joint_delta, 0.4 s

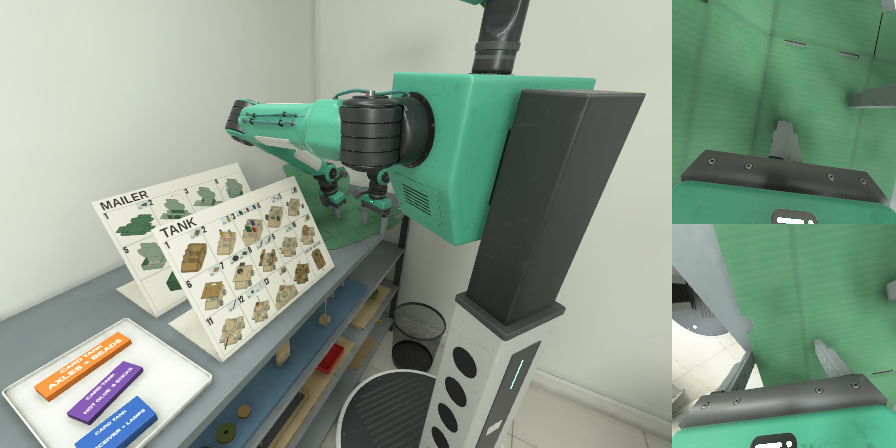R joints 90 18 -126 106 77 -55 -10, 474 -51 14, 3 1 -100, 97 23 3, 88. L joints 87 23 -121 89 91 -37 -12, 602 40 17, 9 -33 -94, -97 -23 -1, 0. Torso joints 736. Base. Camera -410 548 547, 80 -40 -45, -43 -90 3

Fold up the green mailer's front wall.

R511503513497518493489500 L487494499486502503492500 T499 B500500500
